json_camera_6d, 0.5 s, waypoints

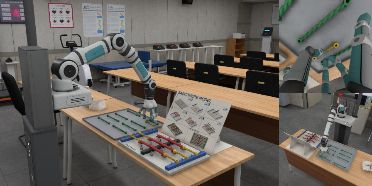R 73 185 1918, 1 97 24, 81 -15 57, 19, tips 0 -18 146, 110 -35 132, 10 14 146, -10 14 146, -113 -36 129. Base. Camera 1404, -1 -97 -24
{"arm": {"position": [0.073, 0.185, 1.918], "rotation": [-0.588, -0.184, 0.787, 0.809, -0.147, 0.569], "gripper": 0.019, "thumb": [0.000, -0.018, 0.146], "index": [0.110, -0.035, 0.132], "middle": [0.010, 0.014, 0.146], "ring": [-0.010, 0.014, 0.146], "little": [-0.113, -0.036, 0.129]}, "base": [0.000, 0.000, 0.000]}

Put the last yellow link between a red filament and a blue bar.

{"arm": {"position": [0.075, 0.207, 1.921], "rotation": [-0.588, -0.191, 0.786, 0.809, -0.154, 0.568], "gripper": 0.019, "thumb": [0.000, -0.018, 0.146], "index": [0.113, -0.036, 0.128], "middle": [0.010, 0.014, 0.146], "ring": [-0.010, 0.014, 0.146], "little": [-0.113, -0.036, 0.129]}, "base": [0.000, 0.000, 0.000]}
